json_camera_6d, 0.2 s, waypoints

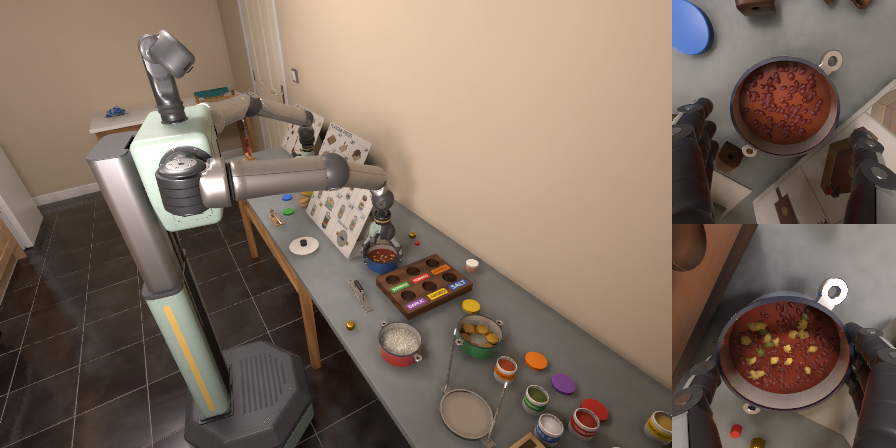R 172 113 1341, 6 84 54, -91 -17 37, 117, tips 0 -67 146, 23 63 147, 0 67 147, -23 63 147. L -124 -242 1855, 7 83 55, 45 -52 73, 126, tips 0 76 145, 23 -74 147, 0 -74 147, -23 -74 147. Base. Camera 1665, -7 -83 -55
{"right": {"position": [0.172, 0.113, 1.341], "rotation": [-0.404, 0.518, -0.754, -0.912, -0.171, 0.372], "gripper": 0.117, "thumb": [0.000, -0.067, 0.146], "index": [0.023, 0.063, 0.147], "middle": [0.000, 0.067, 0.147], "ring": [-0.023, 0.063, 0.147]}, "left": {"position": [-0.124, -0.242, 1.855], "rotation": [-0.891, -0.192, 0.411, 0.448, -0.520, 0.728], "gripper": 0.126, "thumb": [0.000, 0.076, 0.145], "index": [0.023, -0.074, 0.147], "middle": [0.000, -0.074, 0.147], "ring": [-0.023, -0.074, 0.147]}, "base": [0.000, 0.000, 0.000]}

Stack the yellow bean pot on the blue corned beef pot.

{"right": {"position": [0.171, 0.113, 1.341], "rotation": [-0.404, 0.518, -0.754, -0.913, -0.171, 0.371], "gripper": 0.100, "thumb": [0.000, -0.028, 0.147], "index": [0.023, 0.043, 0.149], "middle": [0.000, 0.046, 0.151], "ring": [-0.023, 0.042, 0.149]}, "left": {"position": [-0.125, -0.242, 1.855], "rotation": [-0.891, -0.191, 0.411, 0.448, -0.520, 0.728], "gripper": 0.126, "thumb": [0.000, 0.076, 0.145], "index": [0.023, -0.074, 0.147], "middle": [0.000, -0.074, 0.147], "ring": [-0.023, -0.074, 0.147]}, "base": [0.000, 0.000, 0.000]}
